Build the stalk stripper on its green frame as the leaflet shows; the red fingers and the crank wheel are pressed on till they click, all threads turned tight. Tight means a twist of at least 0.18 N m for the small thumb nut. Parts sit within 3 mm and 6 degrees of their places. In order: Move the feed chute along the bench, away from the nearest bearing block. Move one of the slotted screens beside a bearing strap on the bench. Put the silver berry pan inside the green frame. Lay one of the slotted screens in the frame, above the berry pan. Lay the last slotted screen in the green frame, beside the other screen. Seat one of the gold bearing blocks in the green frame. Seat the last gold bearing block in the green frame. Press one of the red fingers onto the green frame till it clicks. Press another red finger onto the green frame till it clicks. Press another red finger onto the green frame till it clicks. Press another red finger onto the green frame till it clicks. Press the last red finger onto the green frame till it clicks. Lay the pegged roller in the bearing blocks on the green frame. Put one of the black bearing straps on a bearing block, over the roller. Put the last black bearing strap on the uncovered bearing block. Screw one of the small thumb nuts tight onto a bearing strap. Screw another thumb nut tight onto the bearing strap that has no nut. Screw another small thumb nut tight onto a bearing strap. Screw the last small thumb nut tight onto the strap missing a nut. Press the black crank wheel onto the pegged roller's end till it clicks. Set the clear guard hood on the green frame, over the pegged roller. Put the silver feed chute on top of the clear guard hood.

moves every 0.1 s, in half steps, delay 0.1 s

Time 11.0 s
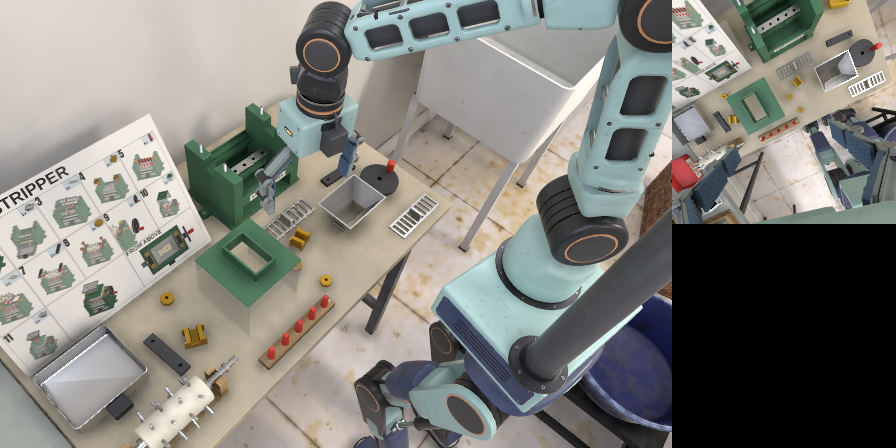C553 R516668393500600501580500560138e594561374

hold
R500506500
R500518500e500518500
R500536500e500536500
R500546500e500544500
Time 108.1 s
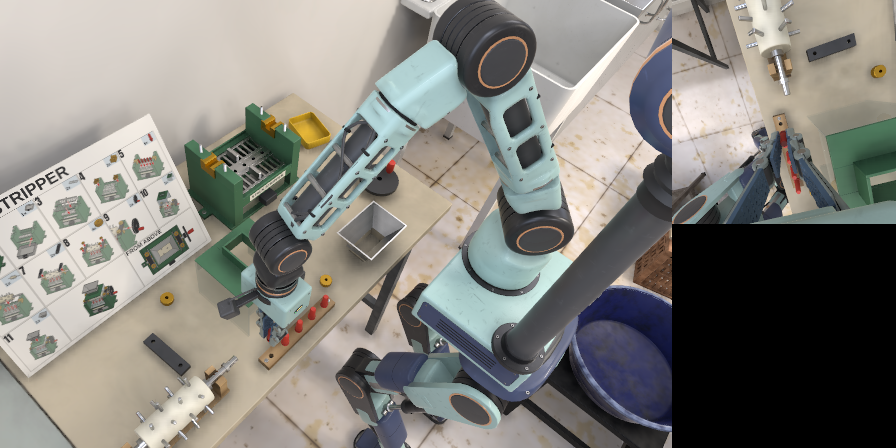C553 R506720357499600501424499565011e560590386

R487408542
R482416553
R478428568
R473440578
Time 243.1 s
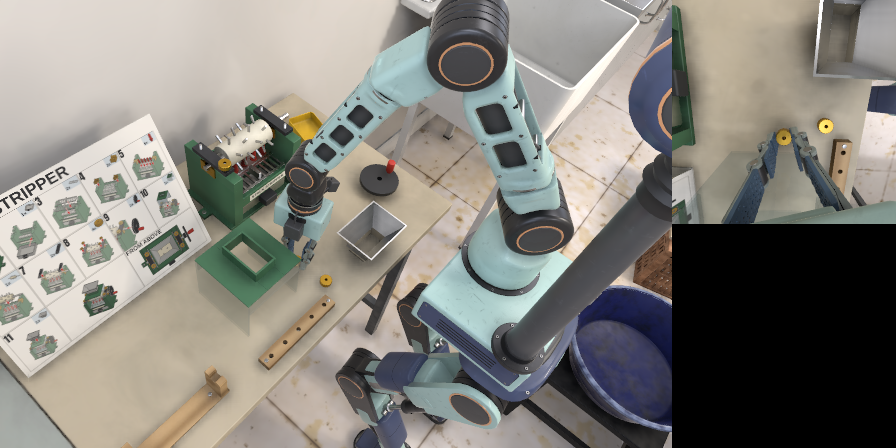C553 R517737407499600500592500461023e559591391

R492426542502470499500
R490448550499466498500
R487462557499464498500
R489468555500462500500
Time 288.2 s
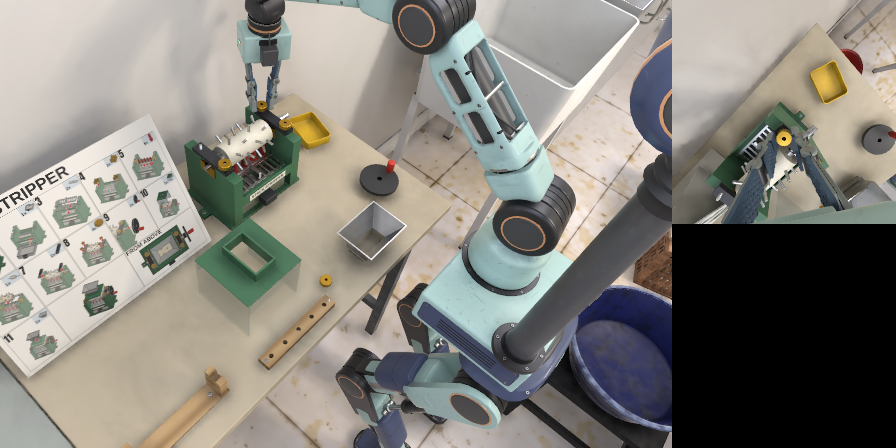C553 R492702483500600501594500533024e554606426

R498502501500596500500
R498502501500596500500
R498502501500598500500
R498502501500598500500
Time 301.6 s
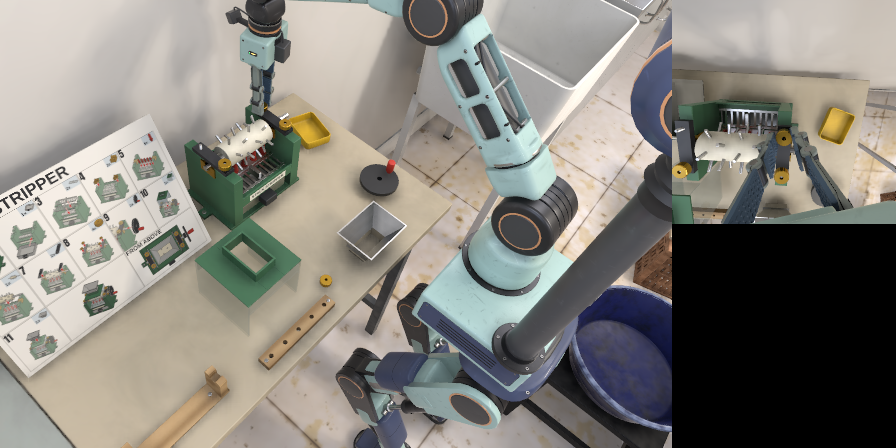C553 R492703482500600500557500582024e557606430

R498502501500608500500
R498502501499610498500
R498502501499610498500
R498502501500610500500
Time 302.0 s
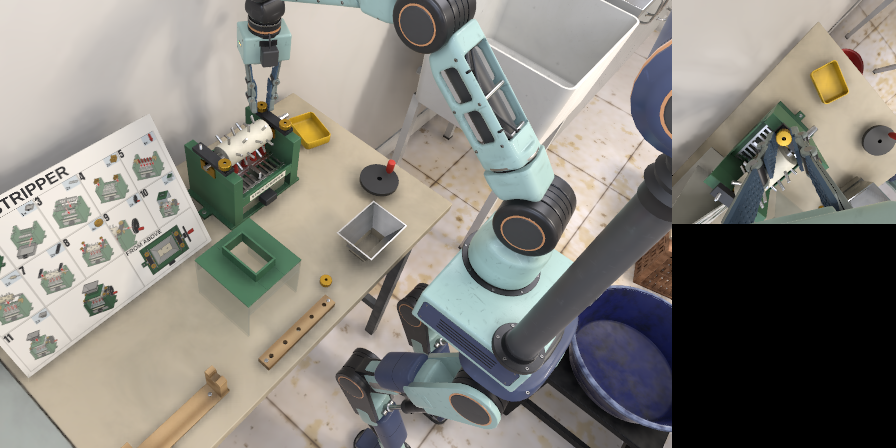C553 R492703483500600500597500524024e554606427

R498502501500610500500
R498504501500610500500
R498504501502610499500
R498504501502610499500
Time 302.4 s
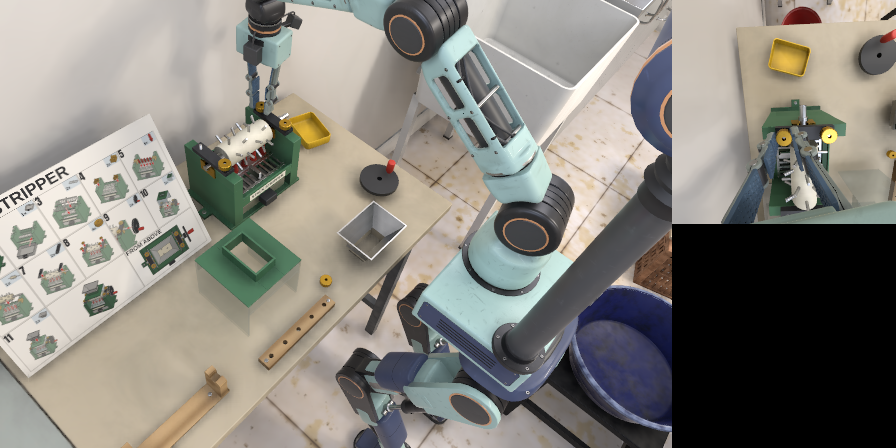C553 R492703483500600500583500444024e551607423

R498504501500610500500
R498504501500612500500
R498504501499610498500
R498504501499610498500
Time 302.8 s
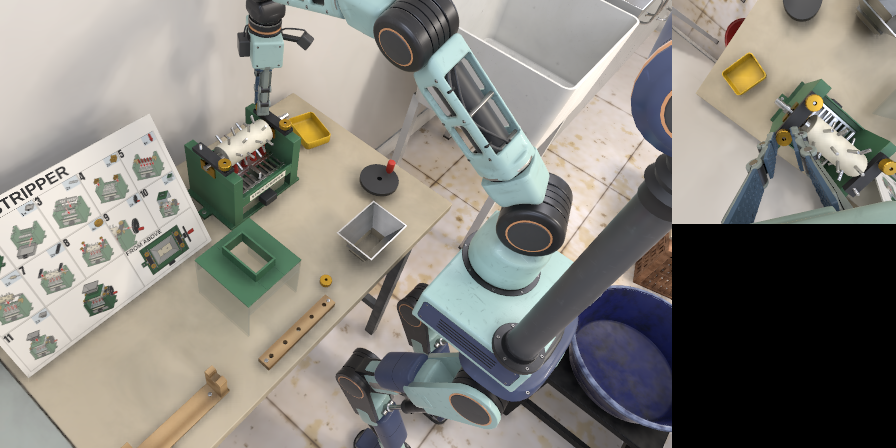C553 R492703483500600500514501401024e547608419

R498504501499610498500
R498504501500602500500
R500504500500564500500
R500504500500522500500
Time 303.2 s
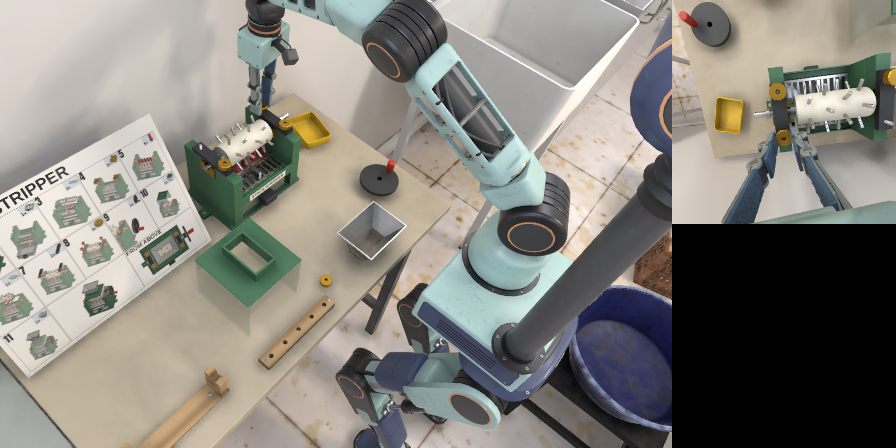C553 R492703483500600500441500419023e544610415

hold
hold
R500504500502454499510
R500504500502406499500
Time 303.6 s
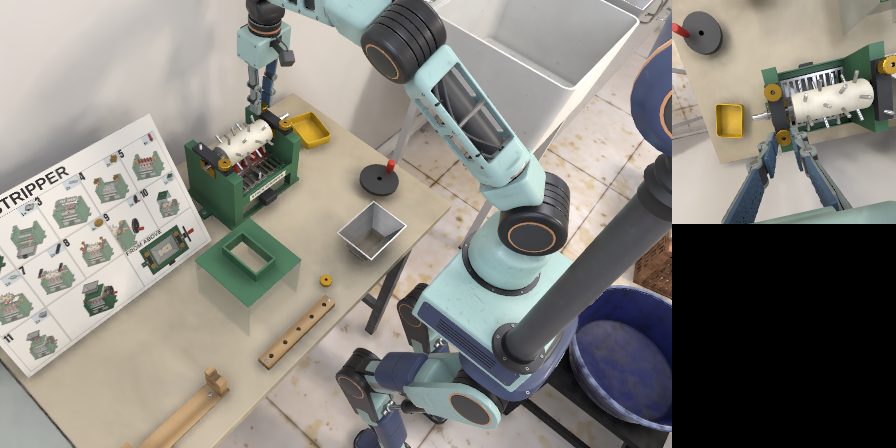C553 R492703483500600501441500419024e543611415

R502502499500390500500
R500498500500388500500
R500498500500390500500
R500500500500390500500
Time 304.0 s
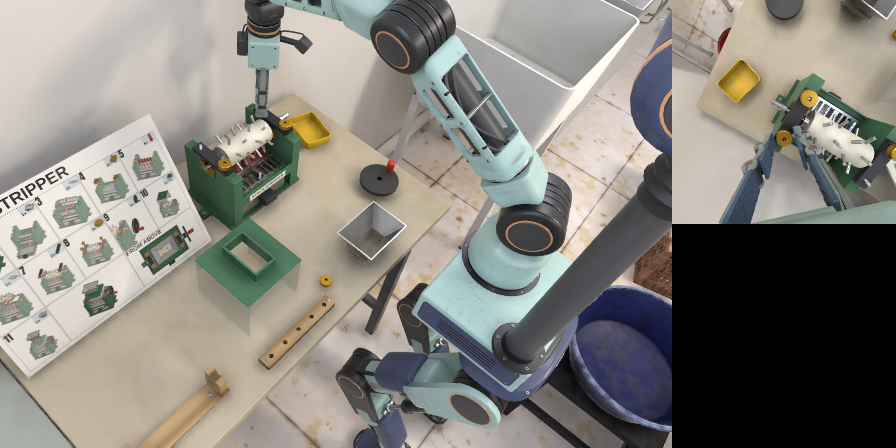C553 R492703483500600501520501402033e546609418

R500500500501390502500
R500500500499390503500
R500500500500390500500
R500500500500390500500
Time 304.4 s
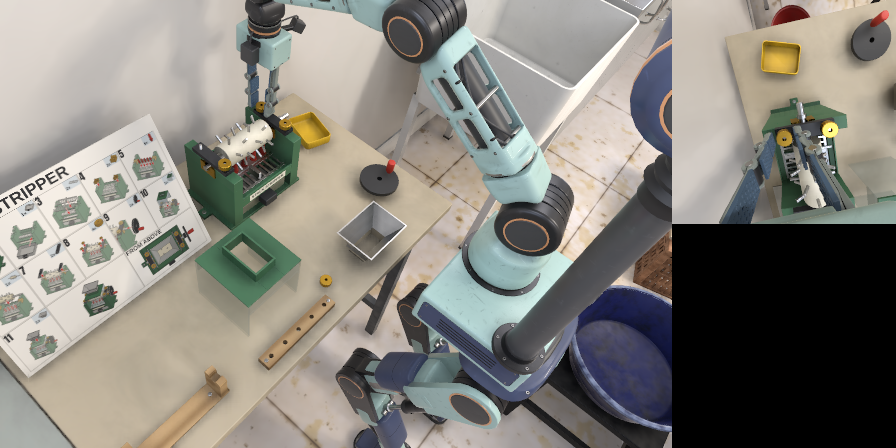C553 R492703483500600501591500458033e551607423

R500498500500390500500
R500498500500390500500
R500500500500390500500
R500500500500390500500
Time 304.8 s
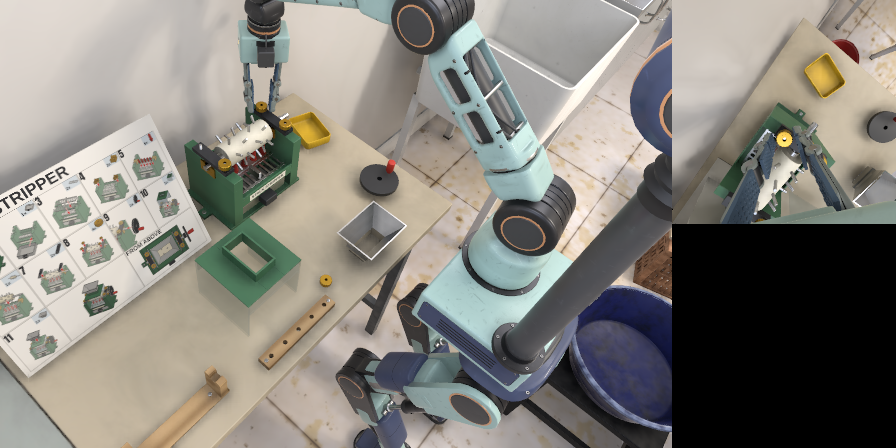C553 R492703483500600501596499530033e554606427

R502500499501390502500
R502500499501388502500
R500500500500390500500
R499500503500390500500
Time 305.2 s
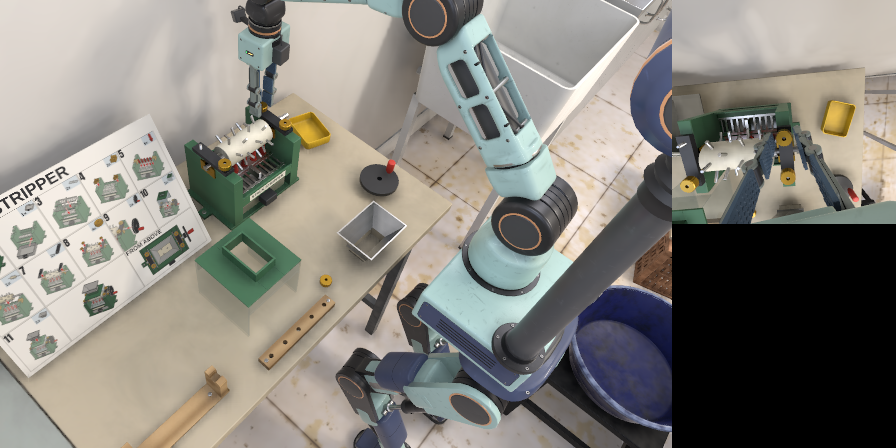C553 R492703483500600501532499595033e558606432

R500500500500390500500
R502500499500390500500
R500500500500390500500
R501500502500390500500
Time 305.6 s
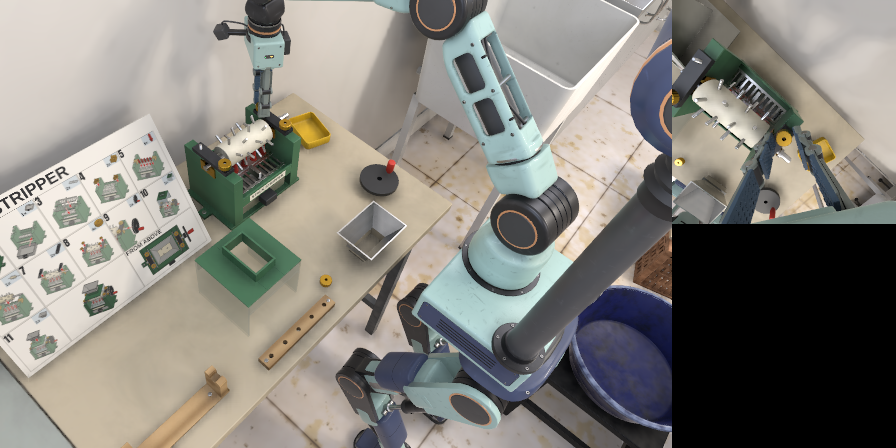C553 R492703483500600500461500592033e561606435

R500500500501390502500
R500500500501390502500
R500500500500390500500
R500500500500390500500
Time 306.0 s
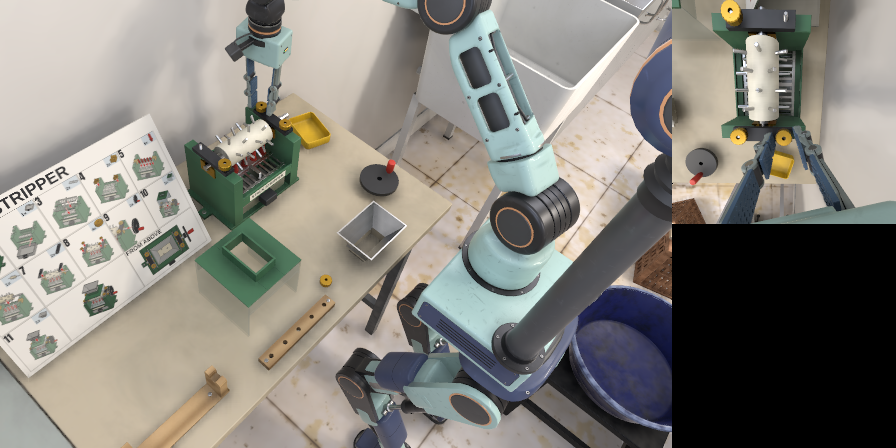C553 R492703483500600501405500532033e564607440

R500500500500390500500
R502500499501392502500
R500500500501390502500
R501500502500404500481
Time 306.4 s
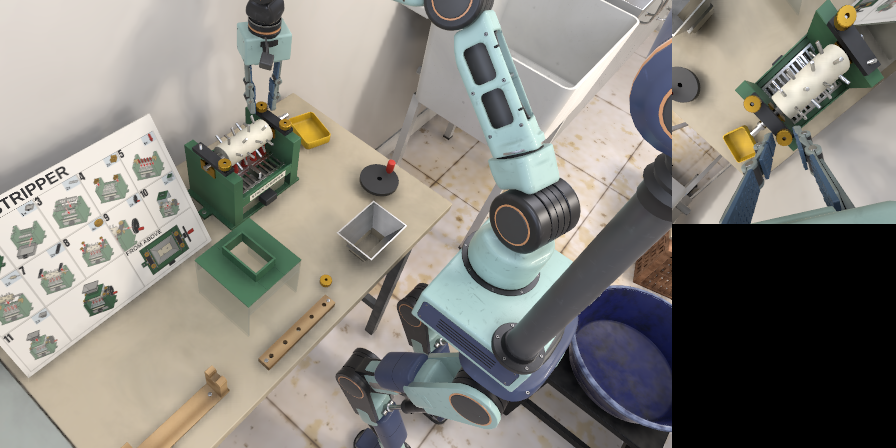C553 R492703483500600501413500451033e567609444

R498500501500484500500
R499502498498566501500
R501500502500604500500
R501500502499612498500
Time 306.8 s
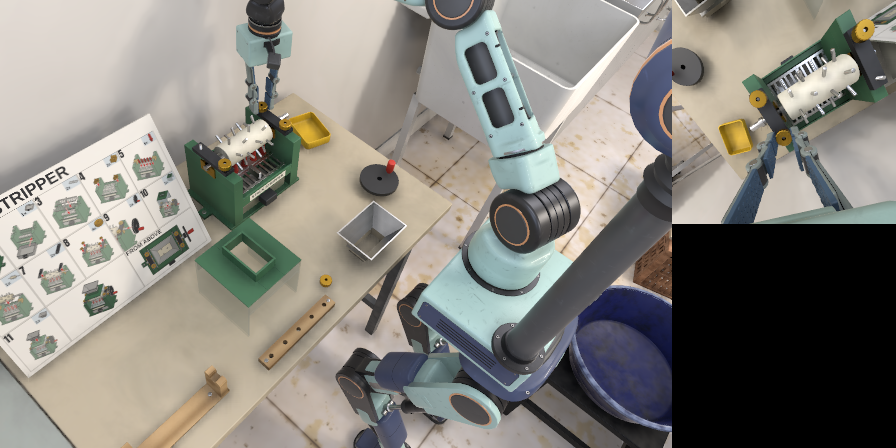C553 R492703483500600500406500465024e567609444

R500500500499612498500
R500500500499612498500
R500500500499610498500
R500500500499610498500
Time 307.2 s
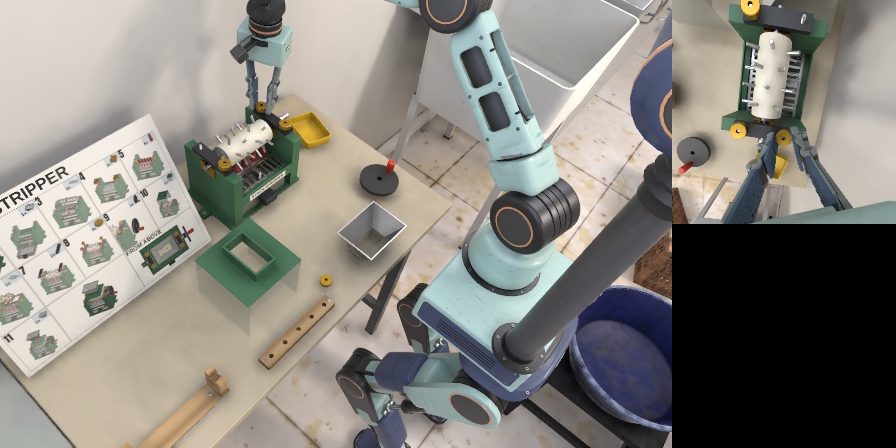C553 R492703483499600500408499538024e565608441

R500500500501608497500
R498502501499610498500
R498502501499610498500
R498502501499612498500
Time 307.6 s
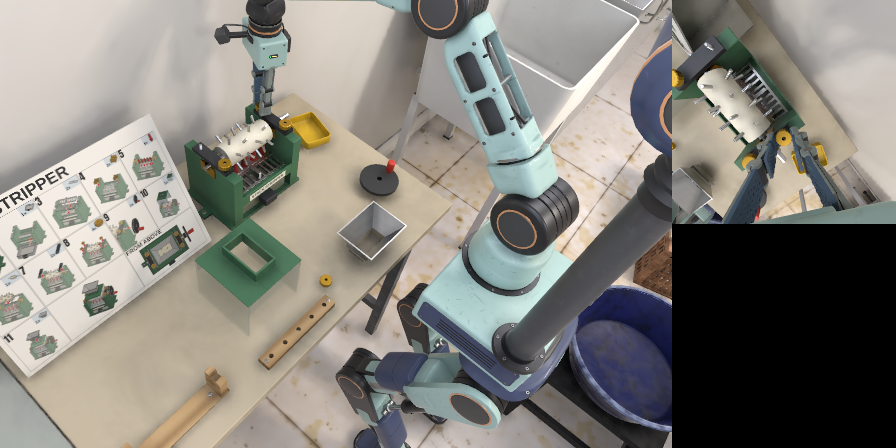C553 R492703483500600500476500597024e561606435

R498502501499610498500
R498502501500610500500
R498502501500610500500
R498502501500610500500
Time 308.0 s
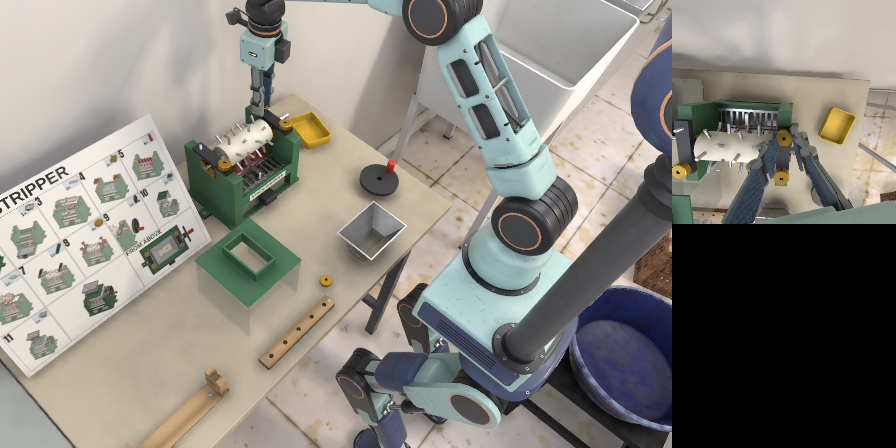C553 R492703482500600500547500588024e558606432

R498502501500610500500
R498502501500610500500
R498502501499610498500
R498502501499612498500
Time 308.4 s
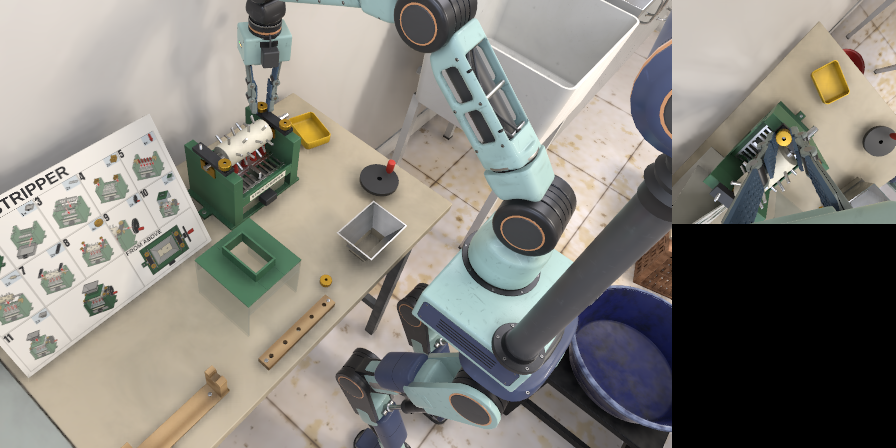C553 R492703482500600500597500524024e555606427

R498502501502610499500
R498502501502610499500
R498504501500610500500
R498504501500610500500
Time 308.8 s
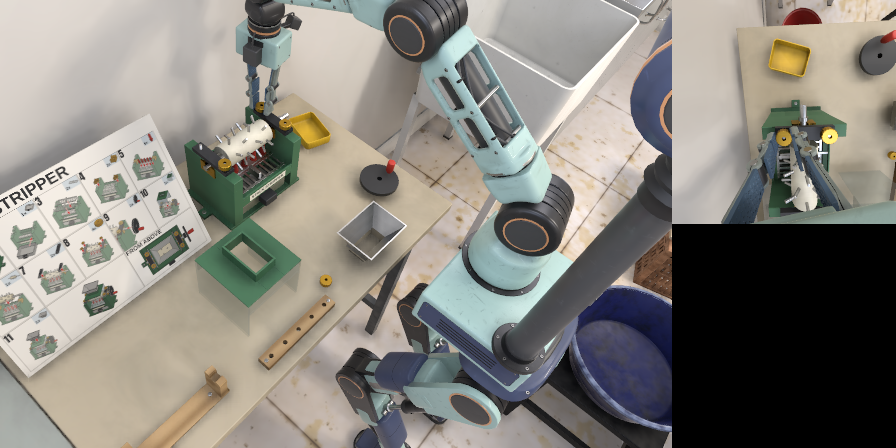C553 R492703482500600500577500436024e550607422

R498504501499612498500
R498504501499610498500
R500504500500610500500
R500504500500610500500
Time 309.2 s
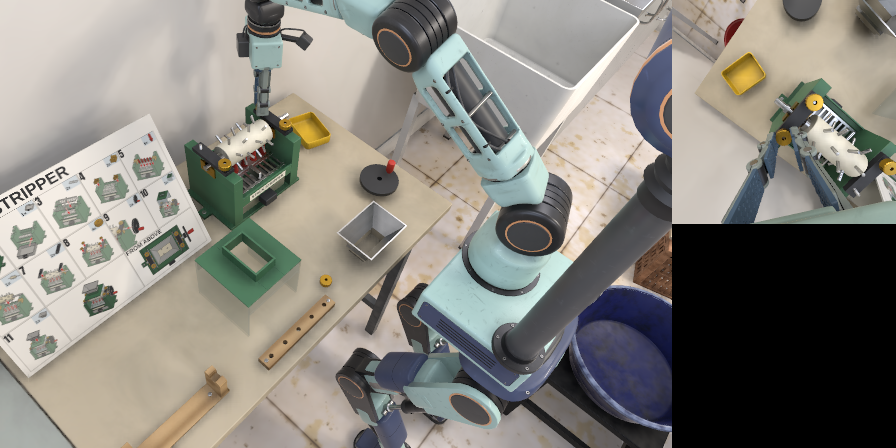C553 R492703483500600500503500400023e546609418

R500504500499610498500
R500504500499602498500
R500504500499564498500
R500504500500522500500
